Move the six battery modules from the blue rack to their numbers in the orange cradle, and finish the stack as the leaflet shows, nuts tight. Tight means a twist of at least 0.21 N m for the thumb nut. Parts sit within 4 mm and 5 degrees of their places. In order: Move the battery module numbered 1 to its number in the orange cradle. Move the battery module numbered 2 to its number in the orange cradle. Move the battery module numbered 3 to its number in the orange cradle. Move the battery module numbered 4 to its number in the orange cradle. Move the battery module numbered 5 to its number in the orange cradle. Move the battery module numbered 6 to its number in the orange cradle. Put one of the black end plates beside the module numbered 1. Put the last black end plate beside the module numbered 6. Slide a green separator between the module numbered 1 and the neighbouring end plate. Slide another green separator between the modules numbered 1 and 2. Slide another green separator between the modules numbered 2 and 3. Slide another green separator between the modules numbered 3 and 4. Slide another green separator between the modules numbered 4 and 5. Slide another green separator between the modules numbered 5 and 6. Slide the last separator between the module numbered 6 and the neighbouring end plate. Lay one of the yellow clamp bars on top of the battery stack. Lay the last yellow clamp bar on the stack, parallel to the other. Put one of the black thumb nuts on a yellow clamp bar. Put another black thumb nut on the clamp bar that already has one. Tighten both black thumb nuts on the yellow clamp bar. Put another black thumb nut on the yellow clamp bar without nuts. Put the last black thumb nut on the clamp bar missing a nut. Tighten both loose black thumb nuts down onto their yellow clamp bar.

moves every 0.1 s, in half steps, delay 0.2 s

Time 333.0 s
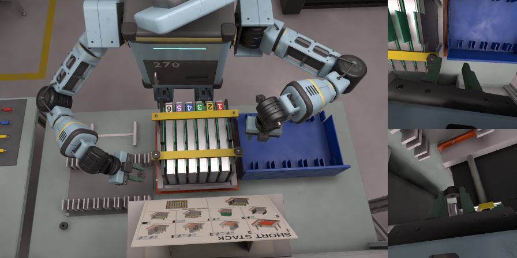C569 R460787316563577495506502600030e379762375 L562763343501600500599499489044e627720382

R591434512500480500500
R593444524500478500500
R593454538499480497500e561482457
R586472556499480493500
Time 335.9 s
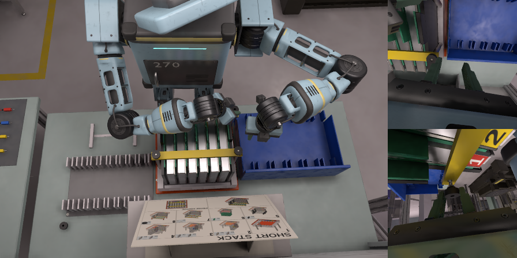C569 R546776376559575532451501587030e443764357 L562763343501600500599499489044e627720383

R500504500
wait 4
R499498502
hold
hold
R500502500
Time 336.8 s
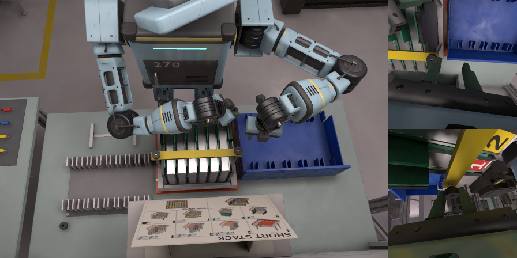C569 R546777377559575532451502587030e442765358 L562763343501600500599499489044e627720383

R500506500500498500514
hold
hold
hold
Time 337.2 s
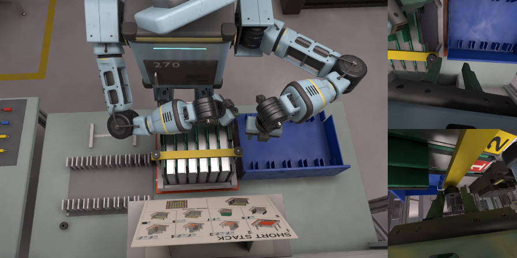C569 R546778377558575532450502587044e442765358 L562763343501600500599499489044e627720383

R500496500
R498478499
R496460498
R488460496499500502500e497472485
R476468490
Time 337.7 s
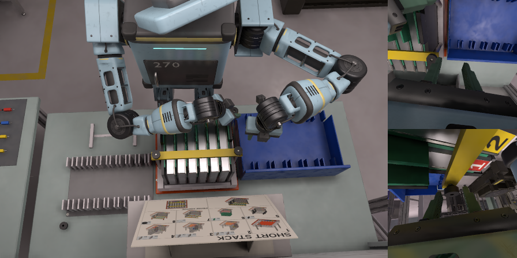C569 R545775376558575532450502587044e443763357 L562763343501600500599499489044e627720383

R454480480498500504500
R434488470496500507500
R417490465495498509500
R403494460494498511500
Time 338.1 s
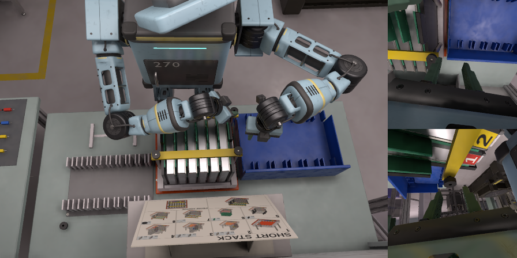C569 R538769374557576531450502587044e436759354 L562763343501600500599499489044e627720383

R398498458493498512500
R394502456493498514500
R396504457493498512500
R396504457493498512500
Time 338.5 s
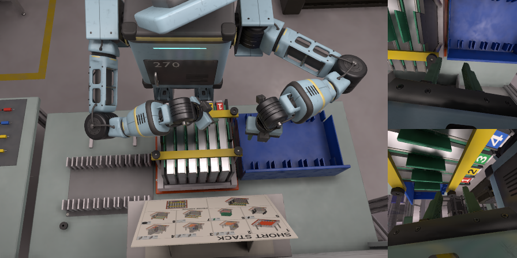C569 R517768365550582528449502586044e419756353 L562763343501600500599499489044e627720383

R401504461493498512500
R409506463493498512500
R427506471495498509500
R449504480497498505500
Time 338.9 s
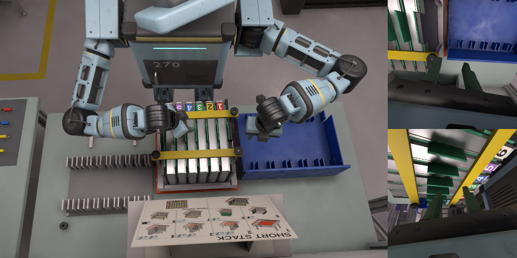C569 R495769356542588523449502586044e402753356 L562763343501600500599499489044e627720383

R474502489498500504500
R491500495
hold
hold
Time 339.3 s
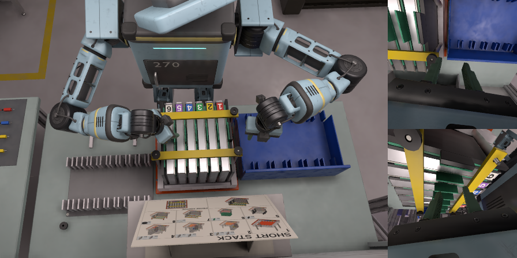C569 R486770353539589522448502585044e397752358 L562763343501600500599499489044e627720383

hold
B499496504
B497491510
B496484518
R496500503 B495478525
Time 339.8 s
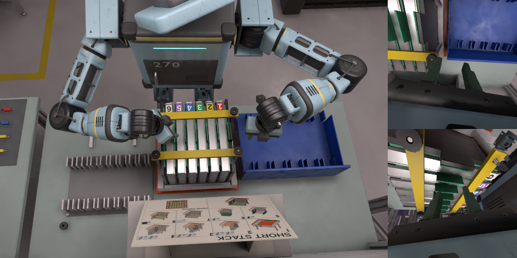C569 R486770353538590522447502585044e396752357 L562763344501600500599499490044e625720385

B494472531
B493469534
B492466538
B492465539
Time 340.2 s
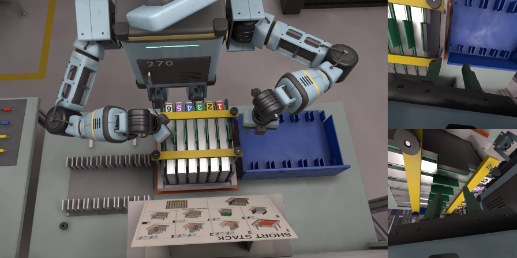C569 R482770355537590525441502581044e392752351 L558763352501600500600499498044e618720399

B492465540
B493467537
B493469535
B494474530
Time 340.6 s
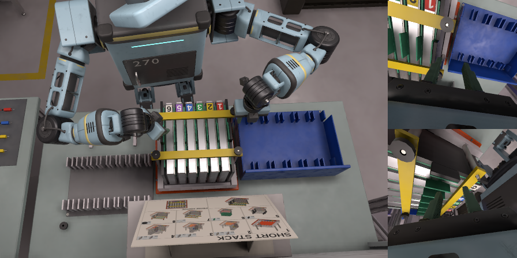C569 R475769357534590529432502573044e387752343 L552763363501600500600499509044e605720417

B495479525
B496484518
B497490510
hold
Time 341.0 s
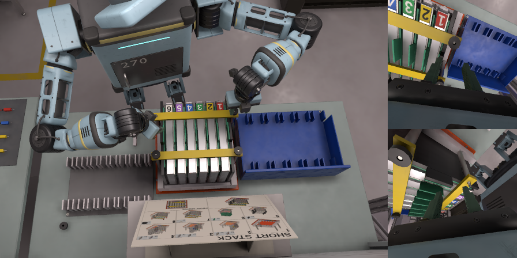C569 R471769358531590532426502567044e384752337 L546763371501600500598499518044e596720428

hold
hold
hold
hold
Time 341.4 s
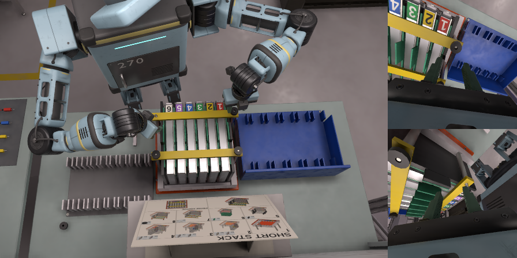C569 R470770358531590532425502566044e383752337 L545763372501600500598499519044e595720428

R482510484497500501500
R464522465495500504500
R447532447492500507500
R432540435491500509500
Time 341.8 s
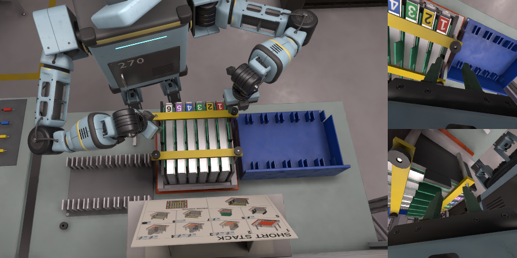C569 R468771356530590531425502566044e380752337 L545763372501600500598499519044e595720428

R426544430491500509500
R423546428491502509500
R423546428489502508500
R423544428489500508500
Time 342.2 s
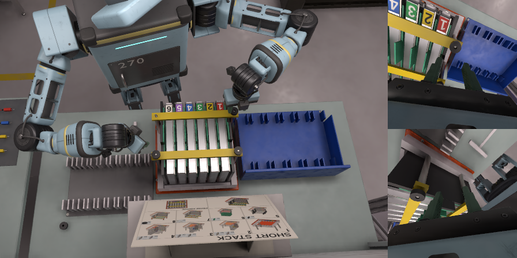C569 R453780342524594525425502566044e366751341 L545763372501600500598499519044e595720428

R423544428491500509500
R424546426491500509500
R425546429491500509500
R425546429491500509500
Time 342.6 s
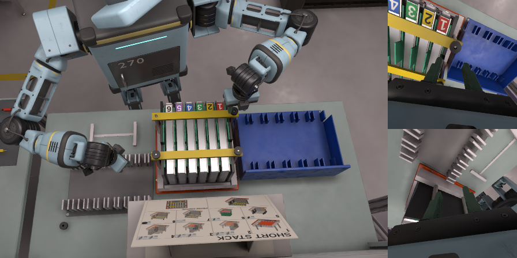C569 R436790326518597518425502567044e355750346 L545763372501600500598499519044e595720428

R423546428492500507500
R421546427492500507500
R422546429492500507500e481492510
R424546430492500507500
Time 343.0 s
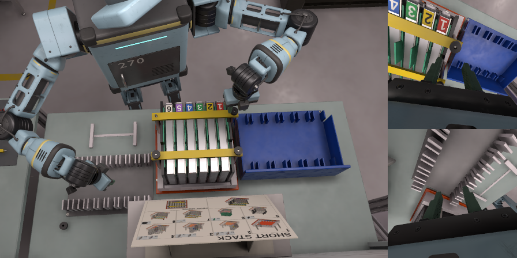C569 R419800311513598512425501566044e350750349 L545763372501600500598499519044e595720428

R422544429492500507500
R422546429492500507500
R423548432493500505500
R424550435493500505500
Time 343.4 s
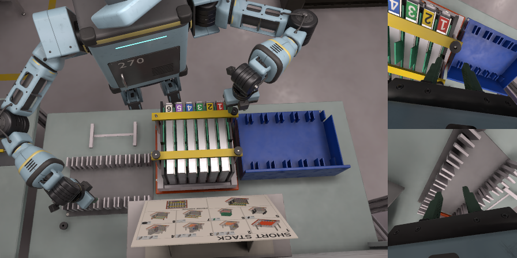C569 R402810295507600507425501566044e348750350 L545763372501600500598499519044e595719428

R422552434493502505500
R424554438493500505500
R428558448493500505500
R436558459493500505500
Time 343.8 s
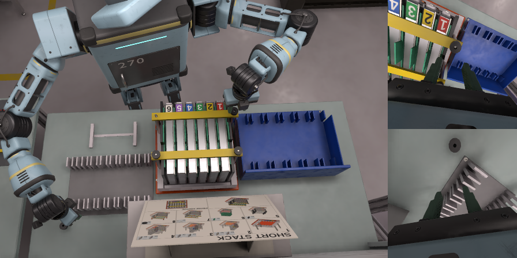C569 R384821281503600503425501566044e352752349 L545763372501600500598499519044e595719428

R452550475
R468540488
R486522497497500501500
R496508500
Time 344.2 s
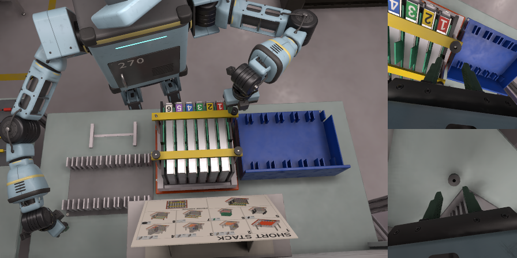C569 R371832274500600500425500566044e358755347 L545763372501600500598499519044e595719428

hold
hold
hold
hold
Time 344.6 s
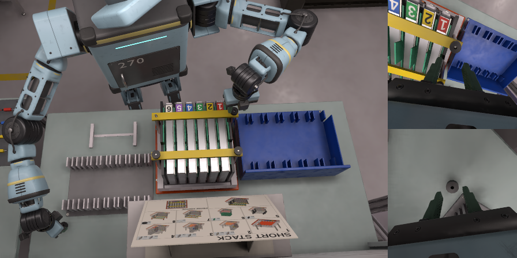C569 R370834274500600499425501566044e358756347 L545763372501600500598499519044e595719428

R503500499
hold
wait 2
R498514499
R498528499
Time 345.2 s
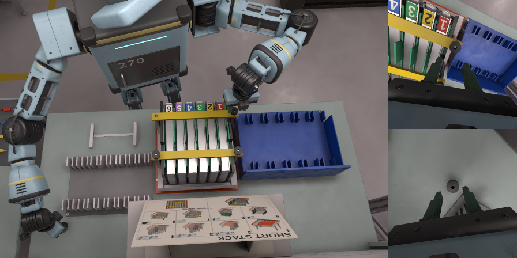C569 R370834274500600499425501566044e358756347 L545763372501600500598499519044e595719428

R500536500
R498534499
R498532499
R499528502500500500460
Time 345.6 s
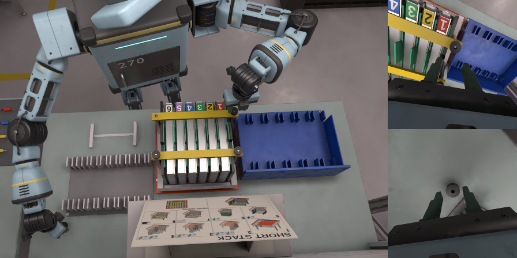C569 R370841274500600499425501566044e362759346 L545763372501600500598499519044e595719428

R500516500500500500460
R500506500500500500460
hold
hold
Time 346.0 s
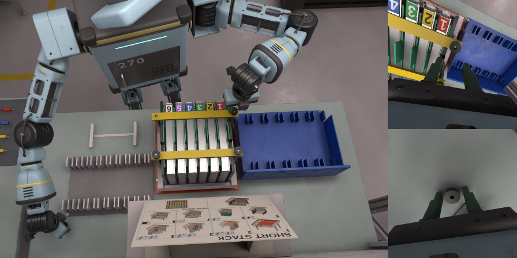C569 R370845274500600499425501566044e366760346 L545763372501600500598499519044e595719428

hold
R500500500500500500470
hold
R502496501
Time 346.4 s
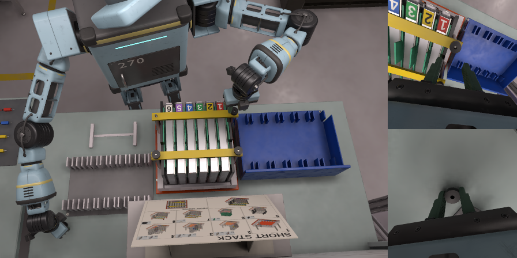C569 R370845274500600499425501566029e366760346 L545763372501600500598499519044e595719428

R514482499500492500500
R529466497500484500500e481480497
R541450504500472500500
R546444515500460500500
R547444522500454500500
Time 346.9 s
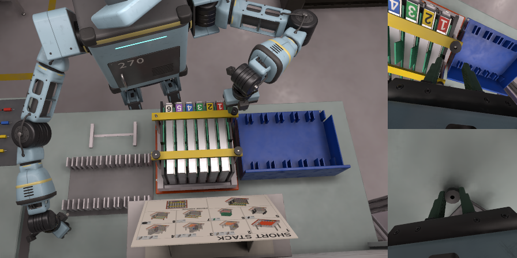C569 R374840274500600499419501559029e361757346 L545763372501600500598499519044e595720428

R547446527503454499500
R549446528503452499500
R550444529500446500500
R552442534500442500500
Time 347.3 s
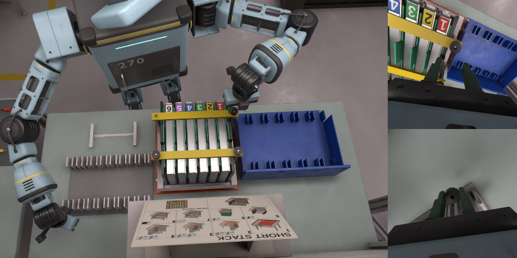C569 R385827279500600499404501529029e354753347 L545763372501600500598499519044e595720428

R553442537501442498500
R549446535503446499500
R543450530502450501500
R536460526500458500500
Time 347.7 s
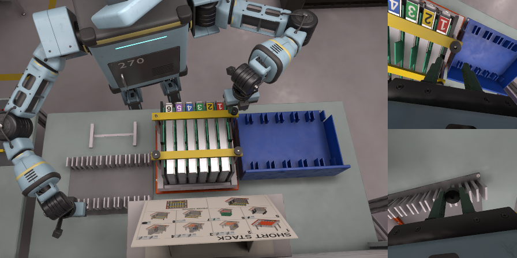C569 R396815286501600498401500487029e351749348 L545763372501600500598499519044e595720428

R529468522500464500500
R526472520500470500500e500484496
R525474518501476498500
R515482510500486500500
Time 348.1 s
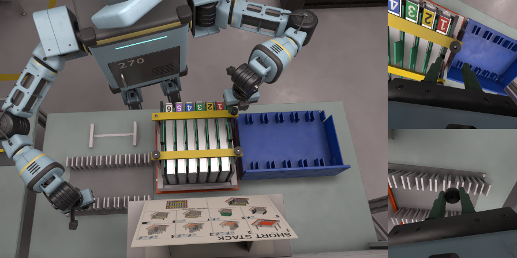C569 R404807291500600498409499458029e350746347 L545763372501600500598499519044e595719428

hold
hold
R500500500501500498500
R500500500
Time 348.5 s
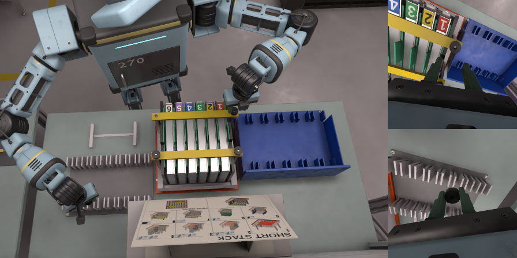C569 R406804293500600498413499450029e351745347 L545763372501600500598499519044e595719428

hold
B500501500
B498504497
B495511491
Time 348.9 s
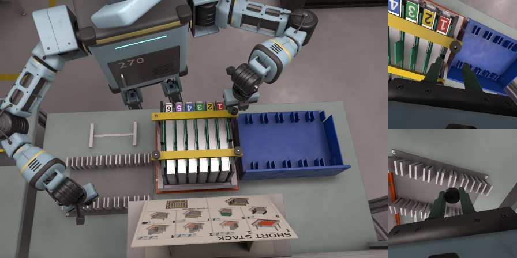C569 R406804293501600499414500450029e351745347 L545763372501600500598499519044e595719429

B492518484
B489524479
B486529475
B485533473
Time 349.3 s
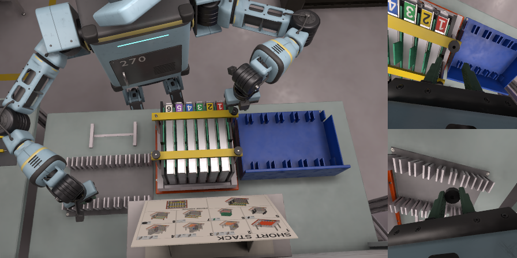C569 R406804298501600499412500453029e353745356 L548763372501600500599499516044e601719428

B484534472
B485533472
B486530474
B488526478
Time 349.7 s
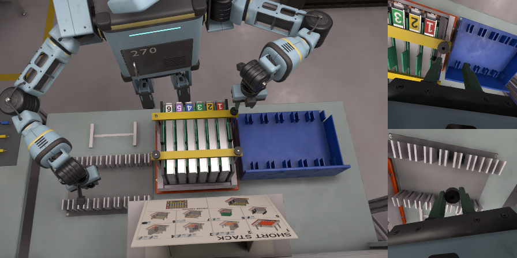C569 R407804313501600499408500460029e358745375 L554763376501600500600499508044e611719426

B491519483
B494512489
hold
hold
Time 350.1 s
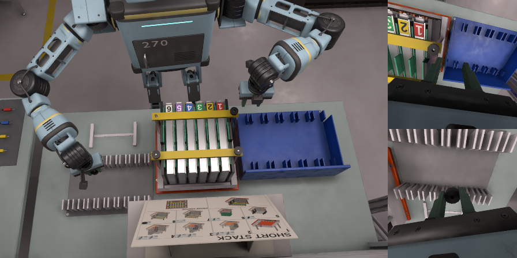C569 R408804324501600498406500466029e363745387 L559763377501600500600499501044e618719424

hold
R516494513500488500500 L485514499500496500500 B500501499
R534486525500474500500 L473528499500490500500
R537484529500470500500 L464536499500488500500
